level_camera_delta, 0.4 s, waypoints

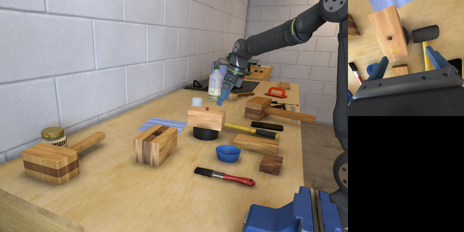R 220 254 1028, -26 96 12, 40 0 92, 104. Camera 1318, 1 31 95, 100 -3 0

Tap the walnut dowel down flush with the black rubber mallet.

R573531532504503510461
